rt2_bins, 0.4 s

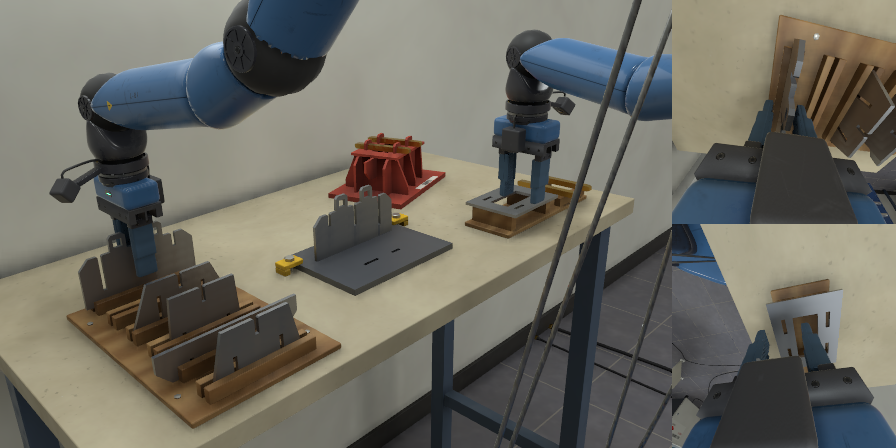R 359 -293 68, 0 0 -100, 100 0 0, 48. L 604 281 60, -1 0 -100, -100 -1 1, 31. Base. Camera -211 631 438, 70 -62 -37, -68 -74 -4

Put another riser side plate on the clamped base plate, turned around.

0 128 128 128 128 128 128 124 129 128 123 128 128 128 170 128 128 128
